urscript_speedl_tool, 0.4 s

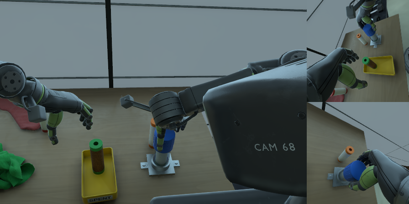R 74 533 503, 0 100 0, 33 0 95, 72, tips 15 4 124, 21 90 125, 4 91 125, -12 91 122, -28 91 109. L -173 465 438, 0 100 0, -74 0 -67, 74, tips 15 -2 125, 21 -91 125, 4 -91 125, -12 -91 121, -28 -93 108. Base. Camera 671, 5 63 78, 100 -8 0

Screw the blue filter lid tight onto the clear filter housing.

speedl(in_tool([-0.001, -0.002, 0.000, -0.01, -0.01, -2.03]), a=5) # right
rq_move(64) # right
set_thumb([0.000, 0.000, 0.000]) # right
set_index([0.000, 0.000, 0.000]) # right
set_middle([0.000, 0.000, 0.000]) # right
set_ring([0.000, 0.000, 0.000]) # right
set_little([0.000, 0.000, 0.000]) # right
speedl(in_tool([0.000, 0.000, 0.000, 0.00, 0.00, 0.00]), a=5) # left
rq_move(58) # left
set_thumb([0.000, 0.000, 0.000]) # left
set_index([0.000, 0.000, 0.000]) # left
set_middle([0.000, 0.000, 0.000]) # left
set_ring([0.000, 0.000, 0.000]) # left
set_little([0.000, 0.000, 0.000]) # left
set_base([0.000, 0.000, 0.000])
